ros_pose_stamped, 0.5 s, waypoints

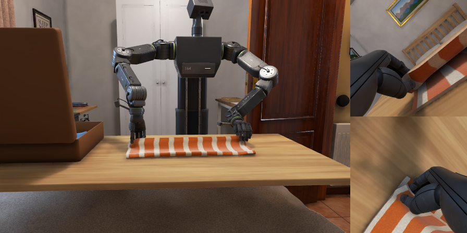R 565 -352 835, 68 -3 -73, -73 4 -68, 0, tips 19 42 101, 16 54 107, 3 47 105, -10 45 102, -23 46 92. L 559 106 832, 64 -7 -76, -76 4 -64, 0, tips 13 -40 102, 17 -52 106, 3 -50 105, -11 -44 102, -23 -46 92. Base. Camera 1530 -269 1090, -98 9 -15, 9 100 0
right_pose: {position: {x: 0.5654, y: -0.3521, z: 0.8352}, orientation: {x: -0.642, y: 0.673, z: -0.264, w: 0.253}}
right_gripper: {position: 0.0000}
right_thumb: {thumb_x: 0.0185, thumb_y: 0.0415, thumb_z: 0.1006}
right_index: {index_x: 0.0163, index_y: 0.0537, index_z: 0.1066}
right_middle: {middle_x: 0.0029, middle_y: 0.0473, middle_z: 0.1051}
right_ring: {ring_x: -0.0103, ring_y: 0.0448, ring_z: 0.1024}
right_little: {little_x: -0.0232, little_y: 0.0458, little_z: 0.0918}
left_pose: {position: {x: 0.5593, y: 0.1061, z: 0.8318}, orientation: {x: -0.641, y: 0.686, z: -0.259, w: 0.225}}
left_gripper: {position: 0.0000}
left_thumb: {thumb_x: 0.0134, thumb_y: -0.0396, thumb_z: 0.1016}
left_index: {index_x: 0.0174, index_y: -0.0516, index_z: 0.1061}
left_middle: {middle_x: 0.0034, middle_y: -0.0497, middle_z: 0.1052}
left_ring: {ring_x: -0.0105, ring_y: -0.0443, ring_z: 0.1025}
left_little: {little_x: -0.0232, little_y: -0.0459, little_z: 0.0919}
base: {forward: 0.0000, left: 0.0000, turn_left: 0.000}

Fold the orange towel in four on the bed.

right_pose: {position: {x: 0.5628, y: -0.3533, z: 0.8383}, orientation: {x: -0.641, y: 0.675, z: -0.264, w: 0.253}}
right_gripper: {position: 0.0211}
right_thumb: {thumb_x: 0.0123, thumb_y: 0.0218, thumb_z: 0.1050}
right_index: {index_x: 0.0178, index_y: 0.0558, index_z: 0.1053}
right_middle: {middle_x: 0.0031, middle_y: 0.0555, middle_z: 0.1050}
right_ring: {ring_x: -0.0103, ring_y: 0.0552, ring_z: 0.1024}
right_little: {little_x: -0.0231, little_y: 0.0575, little_z: 0.0919}
left_pose: {position: {x: 0.5567, y: 0.1071, z: 0.8340}, orientation: {x: -0.642, y: 0.686, z: -0.258, w: 0.225}}
left_gripper: {position: 0.0215}
left_thumb: {thumb_x: 0.0125, thumb_y: -0.0222, thumb_z: 0.1047}
left_index: {index_x: 0.0178, index_y: -0.0560, index_z: 0.1050}
left_middle: {middle_x: 0.0033, middle_y: -0.0563, middle_z: 0.1050}
left_ring: {ring_x: -0.0105, ring_y: -0.0563, ring_z: 0.1024}
left_little: {little_x: -0.0231, little_y: -0.0584, little_z: 0.0919}
